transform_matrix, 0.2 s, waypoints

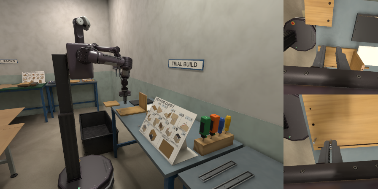R 429 14 116, 0 0 -100, 100 0 0, 4. L 444 293 363, -1 0 -100, 100 0 -1, 22. Base. Camera -2 -1345 556, 40 88 -24, 91 -41 0
right matrix: 0.000 1.000 -0.002 0.429 1.000 0.000 -0.002 0.014 -0.002 -0.002 -1.000 0.116; gripper: 0.004
left matrix: 0.001 1.000 -0.007 0.444 1.000 -0.001 0.003 0.293 0.003 -0.007 -1.000 0.363; gripper: 0.022
base: 0.000 0.000 0.000

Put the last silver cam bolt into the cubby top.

right matrix: 0.000 1.000 -0.002 0.398 1.000 0.000 0.000 0.052 0.000 -0.002 -1.000 0.102; gripper: 0.000
left matrix: 0.001 1.000 -0.006 0.444 1.000 -0.001 0.004 0.293 0.004 -0.006 -1.000 0.363
